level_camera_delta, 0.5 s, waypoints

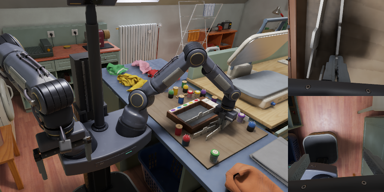R -195 461 401, 0 100 0, -84 0 -55, 110. L 471 709 923, 0 100 0, 66 1 -75, 4. Base. Camera 1598, 2 50 87, 100 -4 0

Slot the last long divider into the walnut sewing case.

R500500500500500500500 L488453514500500499496 B500500500
